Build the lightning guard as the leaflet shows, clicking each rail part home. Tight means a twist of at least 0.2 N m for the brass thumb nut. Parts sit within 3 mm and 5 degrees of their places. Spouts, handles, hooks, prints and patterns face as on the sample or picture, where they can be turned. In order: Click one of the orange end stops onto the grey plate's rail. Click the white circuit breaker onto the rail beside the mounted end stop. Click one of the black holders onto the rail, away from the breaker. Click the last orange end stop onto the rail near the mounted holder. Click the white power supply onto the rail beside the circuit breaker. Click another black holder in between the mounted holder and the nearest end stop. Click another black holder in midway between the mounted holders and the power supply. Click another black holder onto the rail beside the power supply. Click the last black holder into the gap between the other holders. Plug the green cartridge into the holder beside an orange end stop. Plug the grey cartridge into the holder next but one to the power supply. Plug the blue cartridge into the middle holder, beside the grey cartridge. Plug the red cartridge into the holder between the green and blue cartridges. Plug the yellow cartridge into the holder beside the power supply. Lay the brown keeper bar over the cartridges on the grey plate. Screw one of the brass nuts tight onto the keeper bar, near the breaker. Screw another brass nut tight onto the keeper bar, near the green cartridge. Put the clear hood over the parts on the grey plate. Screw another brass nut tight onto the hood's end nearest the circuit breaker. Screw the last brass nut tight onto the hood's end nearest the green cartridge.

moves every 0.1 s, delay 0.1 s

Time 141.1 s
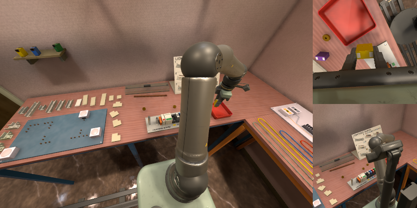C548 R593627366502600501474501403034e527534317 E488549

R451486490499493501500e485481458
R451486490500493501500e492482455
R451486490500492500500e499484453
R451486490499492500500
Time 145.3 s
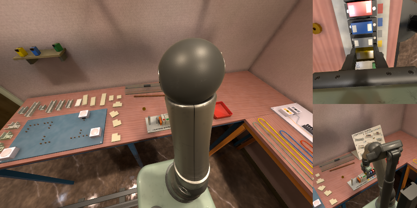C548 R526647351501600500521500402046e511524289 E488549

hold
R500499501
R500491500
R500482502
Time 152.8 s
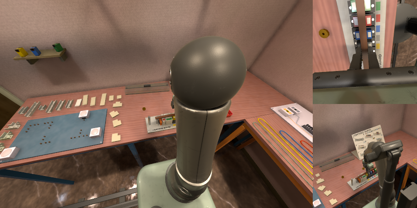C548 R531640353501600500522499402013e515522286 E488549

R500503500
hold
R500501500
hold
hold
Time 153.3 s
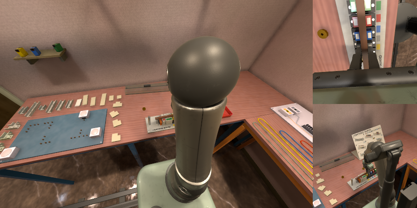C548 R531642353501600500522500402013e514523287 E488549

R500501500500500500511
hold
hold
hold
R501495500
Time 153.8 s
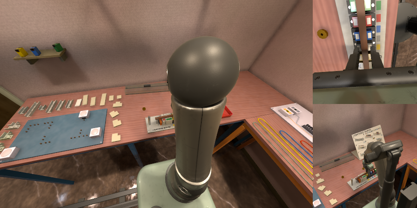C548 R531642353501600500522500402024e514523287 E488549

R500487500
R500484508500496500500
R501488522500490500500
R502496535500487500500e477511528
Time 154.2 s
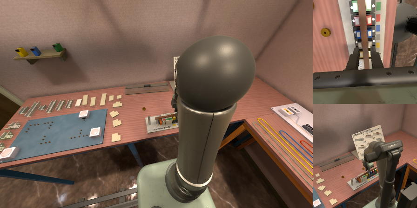C548 R531638354501600500524500403024e517522285 E488549

R503506543500486500500e473518542
R504514546500486500517e478522548
R504518544500487500500e486523546
R503517535501489501500e493519537
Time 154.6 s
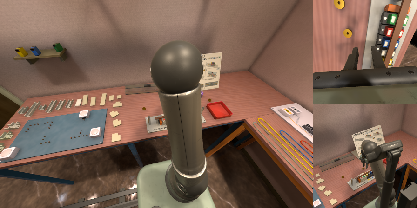C548 R532639371501600500544499410041e507529302 E488549

R502516523501491501500e498514525
R501512511501494500500e500508514
R500505504
hold
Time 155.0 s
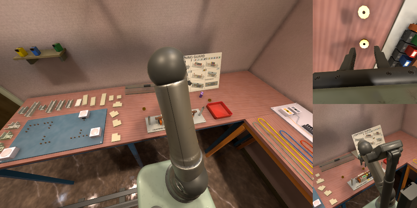C548 R533646382500600500555500417041e505535314 E488549

R500500500
hold
R500506500
R500515500
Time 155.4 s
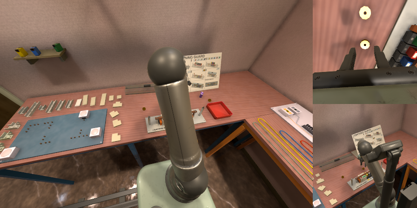C548 R533646383500600500556500417041e505536314 E488549

R500521500
R500521500
R500517500
R500512500
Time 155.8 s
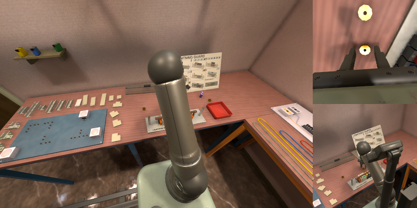C548 R533655383500600500556500417041e504538318 E488549

R500507499
hold
hold
R500500500500500500460
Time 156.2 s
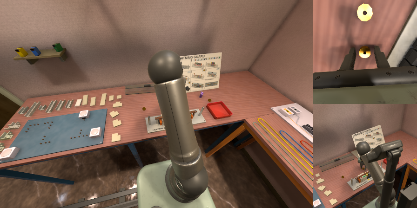C548 R533658382500600500556500417041e504540320 E488549

hold
hold
hold
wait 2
R500492500
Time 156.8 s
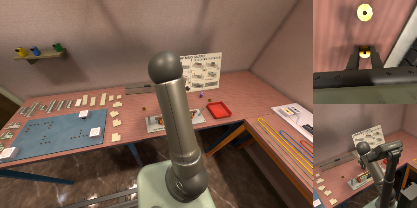C548 R533658382500600500556500417023e504540320 E488549

R498482499500501500500
R489476489500503500500e494488478
R480475479499505500500
R473475471499506500500
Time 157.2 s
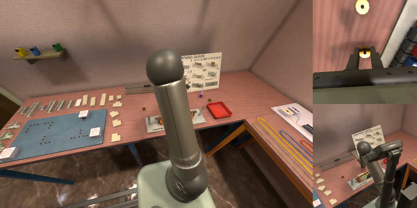C548 R530650379500600500553500415023e504536315 E488549

R470477468500506500500
R469478467500505500500
R469479467499505500500
R469479467499506500500
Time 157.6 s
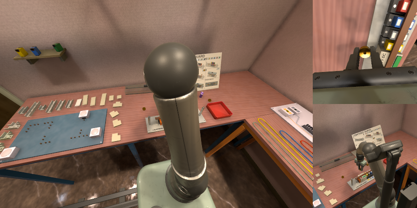C548 R519641367500600501546500411023e505527296 E488549

R469479467500506500500
R470481468500506500500
R473485471499506500500
R479494478499505500500
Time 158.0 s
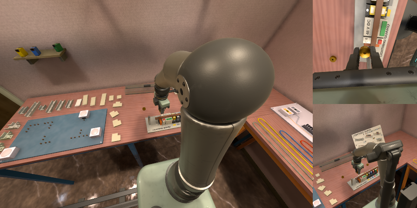C548 R505632353501600501539500408023e517521279 E488549

R486501486500504500500
R493503494
hold
R500500500
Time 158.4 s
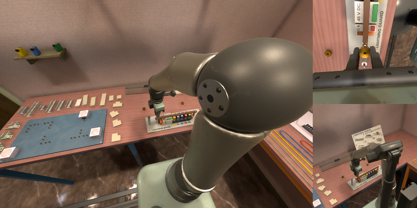C548 R499631346501600500533500406023e524520276 E488549

hold
R500501500
R500509500
R501516500500500501500
R501516500e480503505
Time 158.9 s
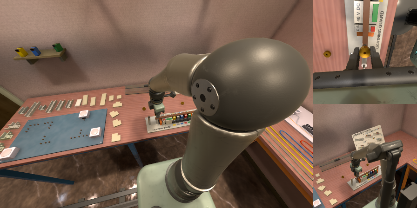C548 R499633346501600500533500406023e522520277 E488549

R500512500
R499507500
R500505500
R500503500
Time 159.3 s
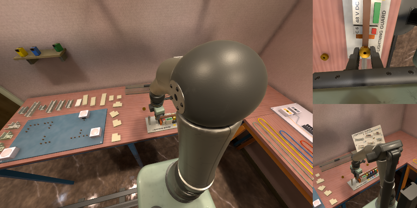C548 R499638346500600500533500406023e515521278 E488549

R500502500
hold
hold
R500501500500512500500
R500501500500525500500
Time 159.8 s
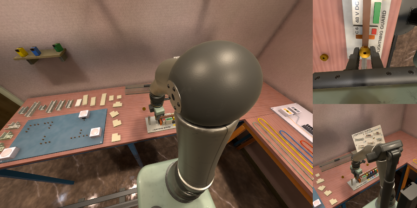C548 R499639346500600500533500406023e514521279 E488549

R500501500500538500500
R500501500500548500500e489502498
R500501500500552500500
R500501500500553500500
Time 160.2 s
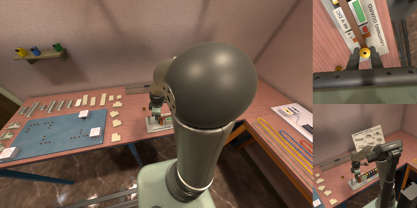C548 R499639346500600500481500402023e512521278 E488549

R500501500500554500500e481504496
R500501500500554500500
R500501500500553500500e472508493
R500501500500553500500
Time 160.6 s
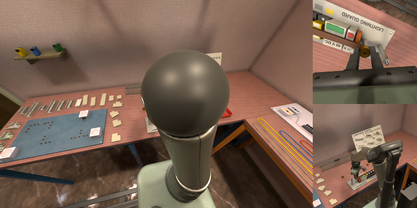C548 R499639346500600500416500446023e505523276 E488549

R500501500500553500500
R500501500500554500500e461515493
R500501500500554500500
R500501500500553500500
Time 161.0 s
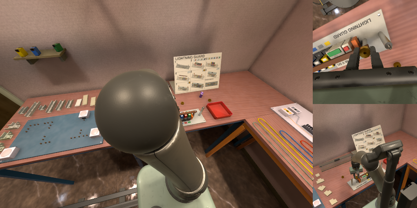C548 R499639346500600500403500522023e490528272 E488549

R501501500500553500500e459524495
R501501500500554500500
R501501500500553500500
R500501500500553500500
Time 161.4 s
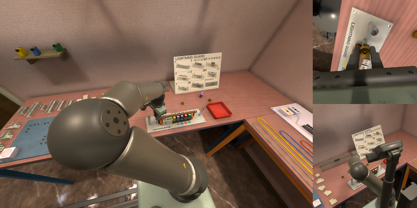C548 R499639346500600500449500586023e473538270 E488549

R500501500500554499500
R501501500500554499500
R501501500500553500500e471533504
R501501500500552500500
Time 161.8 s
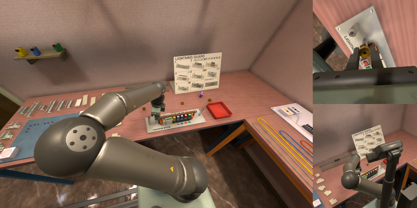C548 R499639346500600500526500597023e460550270 E488549

R501501500500545500500
R500501500500537500500
R500501500500527500500
R500501500499517500512
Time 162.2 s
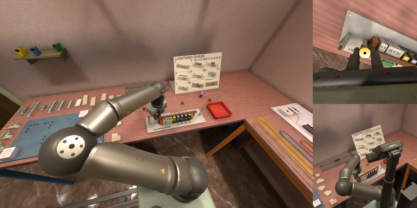C548 R499639346500600500581500559023e451561271 E488549

R501501500499509500500
hold
hold
hold
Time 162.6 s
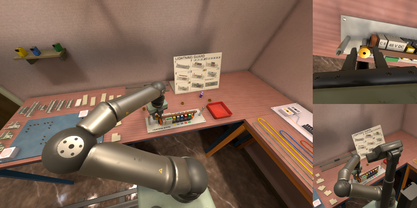C548 R499639346500600499589500545035e449564272 E488549

hold
R499500500500477500500
R499500500500455500500e515477494
R500499499500447500500
R500500500500446500500
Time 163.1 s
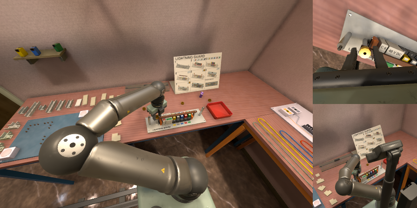C548 R499639346500600499570500572035e452558271 E488549

R501500500500446500500
R500500500500446500500e527471498
R500500500500446501500
R500500500500447501500
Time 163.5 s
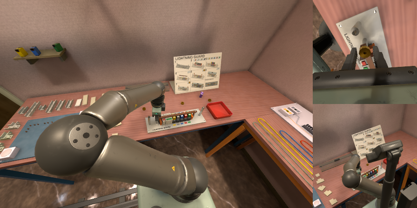C548 R499639345500600500495500600035e464545270 E488549

R500499500500447500500
R500499500500446500500e535478502
R500500500500447500500
R500500500500447500500
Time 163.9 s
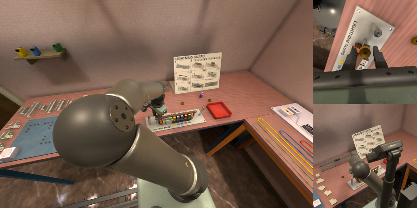C548 R499639346500600500423500564035e480533271 E488549

R500500500500446500500
R500500501500446500500e536485508
R500500500500447500500
R500500500500447500500
